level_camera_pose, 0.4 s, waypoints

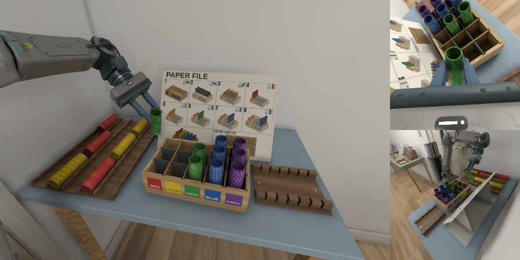R -127 245 473, 63 72 -27, -63 28 -73, 29. Camera 427, 0 54 84, 100 1 0
R468561368563572473437528427029

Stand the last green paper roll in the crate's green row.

R494559364587541475470506405023
